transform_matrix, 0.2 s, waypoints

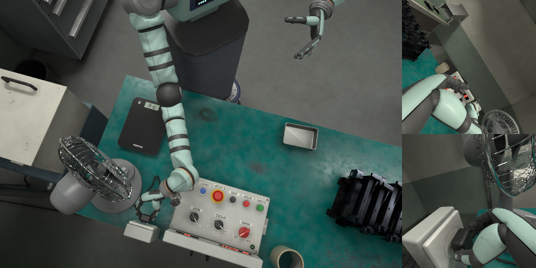R 619 -551 115, 61 -60 -52, -71 -71 -1, 29, tips 11 17 104, 16 59 105, 4 59 105. L 416 66 430, -11 -99 11, -95 14 29, 81, tips 13 10 103, 18 -89 104, 3 -89 105. Camera 693 -367 1082, -24 12 -96, 48 88 -1
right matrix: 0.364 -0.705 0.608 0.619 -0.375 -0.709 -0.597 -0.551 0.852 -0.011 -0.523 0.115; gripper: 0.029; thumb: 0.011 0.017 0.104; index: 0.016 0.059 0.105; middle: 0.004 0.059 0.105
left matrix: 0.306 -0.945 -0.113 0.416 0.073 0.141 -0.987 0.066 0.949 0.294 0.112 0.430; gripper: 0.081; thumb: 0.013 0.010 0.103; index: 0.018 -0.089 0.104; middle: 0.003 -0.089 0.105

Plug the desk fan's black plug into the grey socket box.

right matrix: 0.365 -0.705 0.608 0.625 -0.373 -0.709 -0.599 -0.556 0.853 -0.008 -0.522 0.115; gripper: 0.014; thumb: 0.017 0.061 0.082; index: 0.017 0.030 0.092; middle: 0.004 0.043 0.099
left matrix: 0.306 -0.945 -0.113 0.417 0.072 0.141 -0.987 0.066 0.949 0.294 0.111 0.429
